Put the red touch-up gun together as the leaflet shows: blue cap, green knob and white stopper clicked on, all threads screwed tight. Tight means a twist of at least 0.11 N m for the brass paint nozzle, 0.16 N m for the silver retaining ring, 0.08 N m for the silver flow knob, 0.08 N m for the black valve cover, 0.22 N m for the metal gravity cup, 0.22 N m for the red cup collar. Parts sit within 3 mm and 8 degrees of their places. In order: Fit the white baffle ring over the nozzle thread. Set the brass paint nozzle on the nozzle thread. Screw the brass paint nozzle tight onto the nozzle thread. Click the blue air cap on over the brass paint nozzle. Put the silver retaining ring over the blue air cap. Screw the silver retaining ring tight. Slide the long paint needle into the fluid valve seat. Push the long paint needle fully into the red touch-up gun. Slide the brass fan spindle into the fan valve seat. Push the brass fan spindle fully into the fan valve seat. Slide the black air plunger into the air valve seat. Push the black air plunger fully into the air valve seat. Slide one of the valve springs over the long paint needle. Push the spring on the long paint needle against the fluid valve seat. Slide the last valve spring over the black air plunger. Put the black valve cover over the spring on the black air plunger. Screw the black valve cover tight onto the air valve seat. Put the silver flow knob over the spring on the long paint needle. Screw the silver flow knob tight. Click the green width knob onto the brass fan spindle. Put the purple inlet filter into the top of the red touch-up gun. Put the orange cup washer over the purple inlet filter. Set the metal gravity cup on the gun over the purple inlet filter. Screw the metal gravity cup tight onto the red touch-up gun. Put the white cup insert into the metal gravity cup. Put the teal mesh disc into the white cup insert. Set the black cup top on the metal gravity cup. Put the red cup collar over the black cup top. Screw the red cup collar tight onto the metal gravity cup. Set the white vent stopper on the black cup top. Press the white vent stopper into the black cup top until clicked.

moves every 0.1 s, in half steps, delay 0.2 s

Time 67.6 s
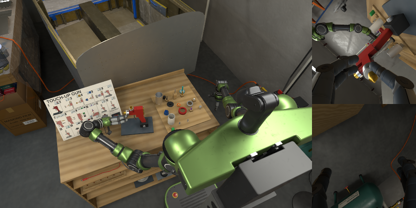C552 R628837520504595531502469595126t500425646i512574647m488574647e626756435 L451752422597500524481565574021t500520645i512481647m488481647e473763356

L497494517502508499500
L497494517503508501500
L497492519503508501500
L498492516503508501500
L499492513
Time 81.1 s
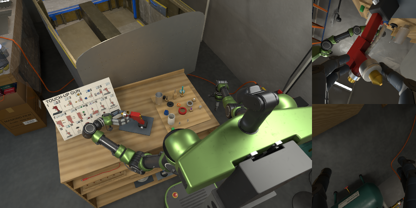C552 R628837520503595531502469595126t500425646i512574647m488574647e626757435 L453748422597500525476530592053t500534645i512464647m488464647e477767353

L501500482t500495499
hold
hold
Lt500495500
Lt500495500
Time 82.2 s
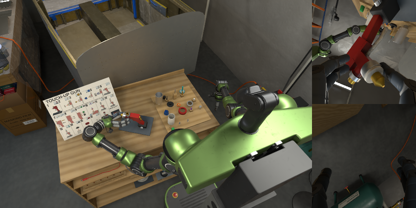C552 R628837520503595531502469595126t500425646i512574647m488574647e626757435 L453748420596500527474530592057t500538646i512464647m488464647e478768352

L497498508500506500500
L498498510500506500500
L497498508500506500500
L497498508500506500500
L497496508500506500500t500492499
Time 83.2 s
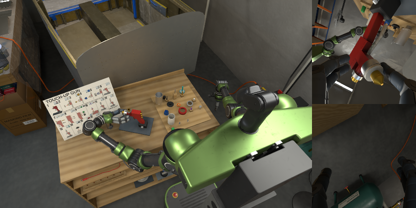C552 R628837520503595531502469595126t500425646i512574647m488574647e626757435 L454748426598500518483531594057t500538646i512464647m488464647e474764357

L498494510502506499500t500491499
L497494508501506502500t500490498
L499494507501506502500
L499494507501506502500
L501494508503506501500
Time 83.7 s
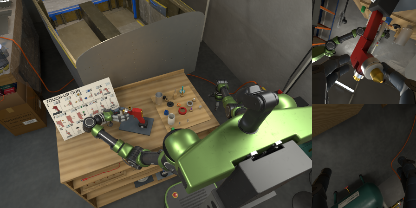C552 R628837520503595531502469595126t500425646i512574647m488574647e626757435 L454749429599500513487531594057t500538646i512464647m488464647e473762360

L501494508503506501500t500489498
L501494508502506499500
L503492507500506500500
L503492507500506500500
L504492509503506501500
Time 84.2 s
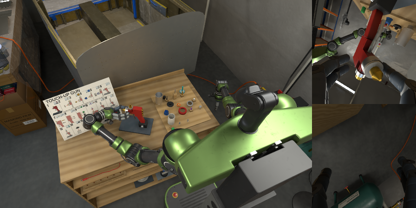C552 R628837520503595531502469595126t500425646i512574647m488574647e626757435 L454749432600499509492531595057t500538645i512464647m488464647e471759363

L504494509503506501500t500489499
L504496509t500491499
L503496507
L503498507t500496500
L503498507t500499500
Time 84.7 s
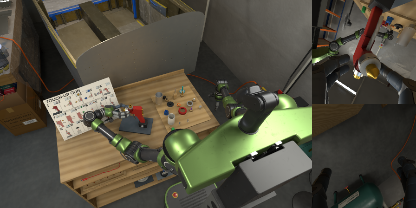C552 R628837520503595531502469595126t500425646i512574647m488574647e626757435 L454748434600500506495531595050t500531644i512464647m488464647e470757366

Lt500501501
L503498503t500505501
Lt500507501
hold
Lt500504500
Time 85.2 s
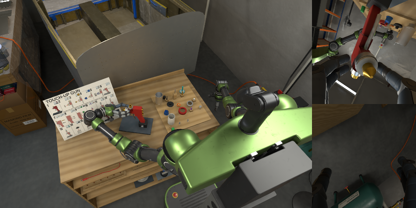C552 R628837520503595531502469595126t500425646i512574647m488574647e626757435 L455748435600500505495530595052t500533645i512464647m488464647e470756366

hold
L498498496
L490498498
L479498496
L468498497
L457498493
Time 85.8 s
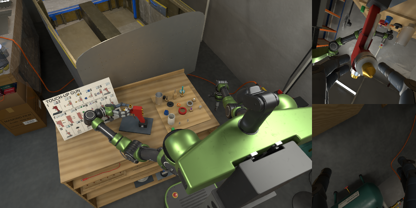C552 R628837520503595531502469595126t500425646i512574647m488574647e626757435 L454748435600500505495531595056t500537645i512464647m488464647e469755367

L450498487
L449498479
L453498468
L461498463
L470498463
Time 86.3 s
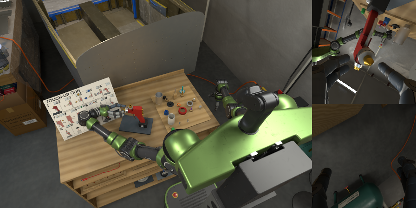C552 R628837520503595531502469595126t500425646i512574647m488574647e626757435 L444748433600500505495531595056t500537645i512464647m488464647e462749367

L480498470
L489498481
hold
hold
hold
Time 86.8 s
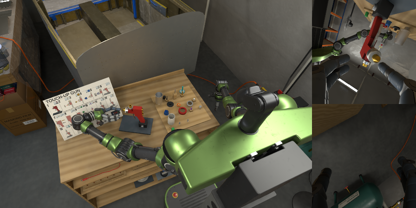C552 R628837520503595531502469595126t500425646i512574647m488574647e626757435 L439748427600500506495531595056t500537645i512464647m488464647e459747365

hold
R501494497 L504492498
R501484497e500482504 L504484498e499482503
R501470497e500466504 L504470498e499468503
R501456497e499448507 L501456497e499452503
R501444497e500444504 L501444497e499444503
R501432497e498444501 L501432497e497442503
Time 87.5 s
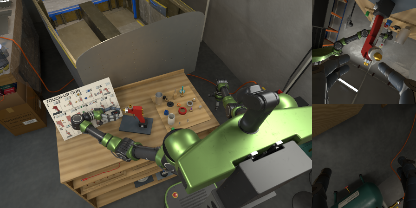C552 R628834520503595531502469595126t500425646i512574647m488574647e626753435 L439745427600500505495531595056t500537645i512464647m488464647e459744365

R501434497e499444503 L504432498e497442503
R502438499e499442503 L504438498e499442503
R502444499e500440504 L504444498e499442503
R502444499e500440504 L502444499e499442503
R501444497e500442504 L501444497e497442503
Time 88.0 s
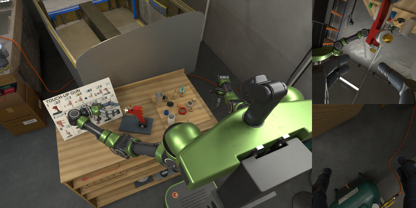C552 R628822519503595531502469595126t500425646i512574647m488574647e626742434 L439732427600500505495530595056t500537645i512464647m488464647e459732365

R501446497e500442504 L501446497e499442503
R501446497e500442504 L503446497e499444503
R501446497e499442507 L504446498e499444503
R502446499e499442507 L504446498e499444503
R501448497e499442507 L502446499e497444503
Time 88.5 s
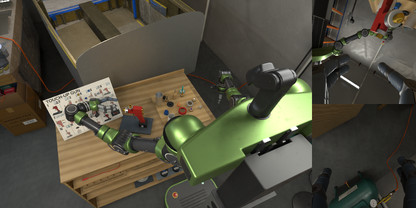C552 R628810520503595531502469595126t500425646i512574647m488574647e626731434 L438721427600500506495530595056t500537645i512464647m488464647e459721365

R501448497e500442504 L501446497e497444503
R501446497e500442504 L501446497e497442503
R501444497e500442504 L503446497e499442503
R501448497e499438507 L504448498e499442503
R501456497e500436511 L504456498e499442503
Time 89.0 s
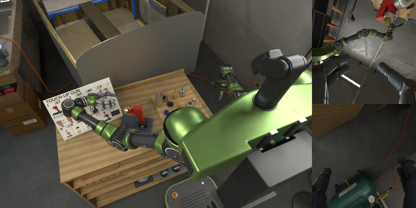C552 R628799520503595531502469595126t500425646i512574647m488574647e626720434 L438710427600500506495531595056t500537645i512464647m488464647e459710365

R502468499e500448511 L504468498e499454503
R502482499
hold
hold
R497496499500498500500t500501500i500499500m500499500
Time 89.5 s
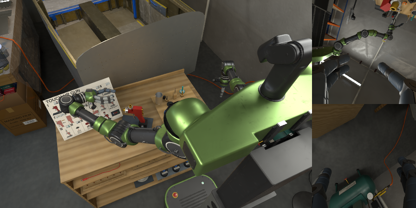C552 R628793520503595531502469595126t500425646i512574647m488574647e626712435 L439703427600500505495531595056t500537645i512464647m488464647e459703365

R477490504503488501500t500509500i500491500m500491500 L501496497
R452480510503476501500t500512500i500488500m500488500
R423470515503462503500t500511500i500489500m500489500
R400462516503450503500t500510499i500490499m500490499
R379456513502440505500t500511500i500489500m500489500
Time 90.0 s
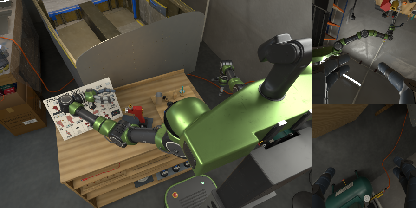C552 R621790521499595532492468594109t500436646i512562647m488562647e624711435 L439703427600500506495531595056t500537645i512464647m488464647e459703365

R364450508502432505500t500511500i500489500m500489500
R356446501501428506500t500512500i500488500m500488500
R352444492501426506500t500511500i500489500m500489500
R352444483500426504500t500511500i500489500m500489500
R353442476500426504500t500511500i500488500m500488500
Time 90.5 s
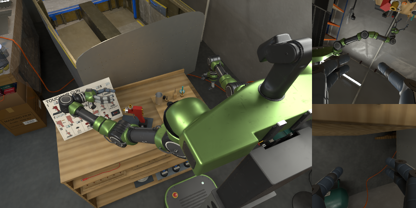C552 R593781523481594529451466580076t500453646i512546647m488546647e612708437 L438703427600500505495531595056t500537645i512464647m488464647e459703365

R356442468499426503500t500512500i500488500m500488500
R358442461499426503500t500504500i500497500m500497500
R361440455500428500500t500517496i500487497m500487497
R363440447500428500500t500502500i500498500m500498500
R366438441499430498500t500516496i500487498m500487498
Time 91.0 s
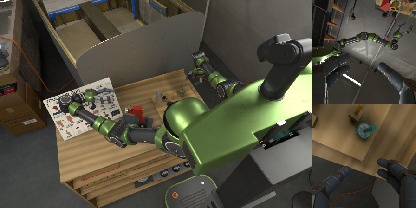C552 R562769516468594514417465544049t500467645i512533646m488533646e599705436 L438703427600500505495531595056t500537645i512464647m488464647e459703365

R366438435499430498500t500497501i500501501m500501501
R370438429501430497500t500497501
R373438426502430495500
R376438419504430494500
R380438413504432494500
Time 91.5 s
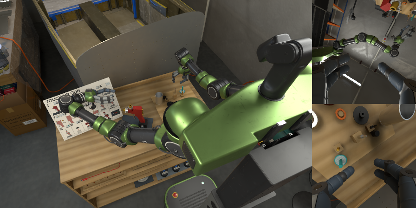C552 R533756503467594497406467497041t500470645i512529646m488529646e584701432 L438703427600500505495531595056t500537645i512464647m488464647e459703365

R382436408504434494500
R385436405506434493500
R390436400507434490500
R393436397509436490500
R397436393509436490500
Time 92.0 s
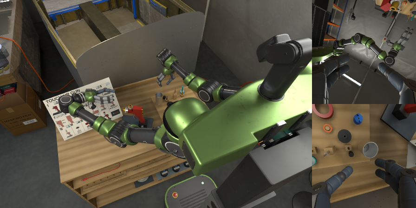C552 R508744484477596487417473452043t500469645i512530646m488530646e569696424 L438703427600500505495530595056t500537645i512464647m488464647e459703365

R400436389511438491500
R403436386512438492500
R406438382514440492500
R410438378516442491500
R413442374517444490500
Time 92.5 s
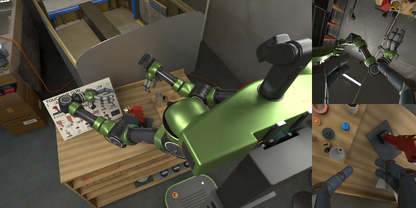C552 R487731461490599487445484418043t500469645i512530646m488530646e556691411 L438703427600500505495530595056t500537645i512464647m488464647e459703365

R420448374518446492500
R425460380517450494500
R444494404514462496500
R464524435510474498500
R484546465506486499500
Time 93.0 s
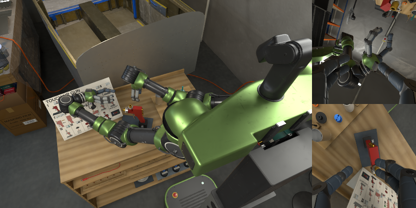C552 R469722437500600497479497402043t500469645i512530646m488530646e547687395 L438703427600500505495530595056t500537645i512464647m488464647e459703365

R496548486
R503534497
R504516498
hold
hold
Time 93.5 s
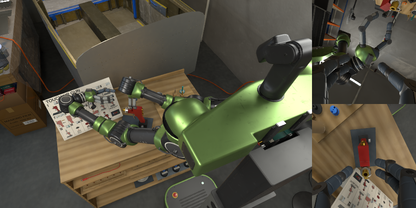C552 R467730433500600500485500401043t500469645i512530646m488530646e547689392 L438703427600500505495531595056t500537645i512464647m488464647e459703365

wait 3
R504498500
R507498501
R508498503
hold
hold
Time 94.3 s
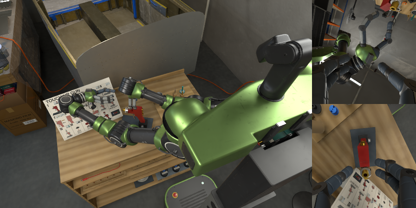C552 R467730433500600500485500401043t500469645i512530646m488530646e547690392 L438703427600500505495531595056t500537645i512464647m488464647e459703365

hold
R505508496
R506520493
R505534491
R505540491
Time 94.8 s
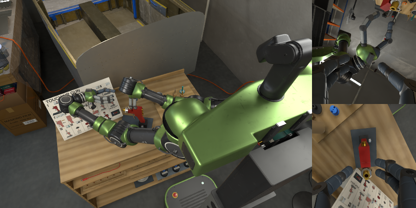C552 R468731433500600500485500401043t500469645i512530646m488530646e548690392 L438703427600500505495530595056t500537645i512464647m488464647e459703365

R504544494
R505544496
R503540497
R504532498
R504524498
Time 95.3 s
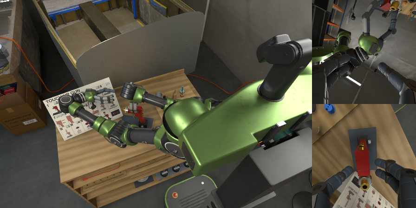C552 R468740432500600500485500401043t500469645i512530646m488530646e549692391 L438703427600500506495530595056t500537645i512464647m488464647e459703365

R504518498
hold
hold
hold
hold
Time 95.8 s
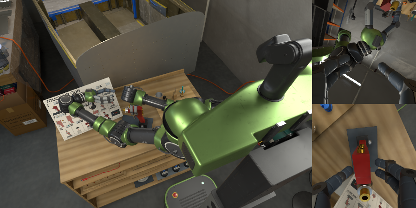C552 R468744432500600500485500401043t500469645i512530646m488530646e549693391 L438703427600500505495530595056t500537645i512464647m488464647e459703365

Rt500505500i500495500m500495500
hold
Rt500505500
Rt500505500i500495500m500495500
Rt500505500i500495500m500495500
Rt500505500
Rt500505500i500495500m500495500
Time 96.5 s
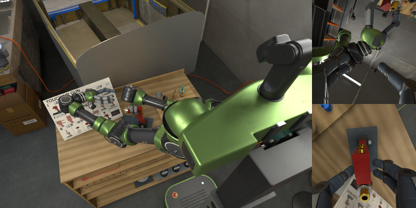C552 R468744432500600500485500401030t500476645i512524646m488524646e549693391 L438703427600500505495530595056t500537645i512464647m488464647e459703365

Rt500499500i500495500m500495500
Rt500499500
Rt500502499i500499500m500499500
Rt500518494i500490497m500490497
Rt500531485i500480491m500480491
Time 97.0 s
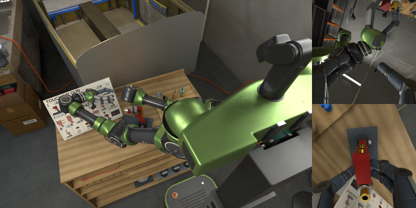C552 R468744432500600500485500401024t500477646i512518647m488518647e549693391 L438703427600500505495530595056t500537645i512464647m488464647e459703365

Rt500539477i500472486m500472486
Rt500537478i500472486m500472486
Ri500471486m500471486
hold
hold
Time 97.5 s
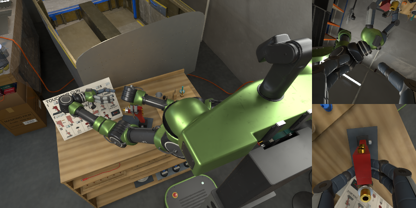C552 R468744432500600500485500401019t500481644i512517646m488517646e549693391 L438703427600500505495531595056t500537645i512464647m488464647e459703365

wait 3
R503492497
R503490497
R503486497
R503482497
R503480497
R503476497501500502500
R505474496
R503470497
hold
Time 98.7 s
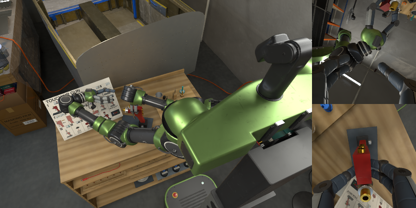C552 R468744432500600499485499401019t500481644i512517646m488517646e549693391 L438703428600500506495531595056t500537645i512464647m488464647e460703365

hold
hold
R504466498
R504462498
R504458498
R501458497
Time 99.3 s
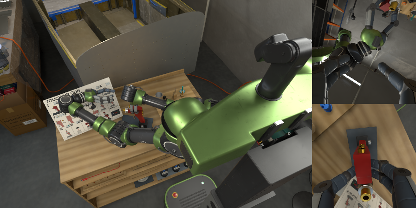C552 R468744432501600499485499401019t500481644i512518647m488517647e549694391 L438703427600500505495531595056t500537645i512464647m488464647e460703365

R502468495
hold
hold
hold
hold
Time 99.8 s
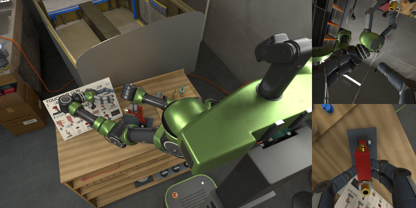C552 R468741432501600499485499401019t500481644i512518647m488518647e549694391 L438703428600500505495531595056t500537645i512464647m488464647e460703365

hold
hold
hold
R503488497t500520492i500485494m500485494
R503492497t500499500i500499500m500499500
R502494495t500499500i500501500m500501500
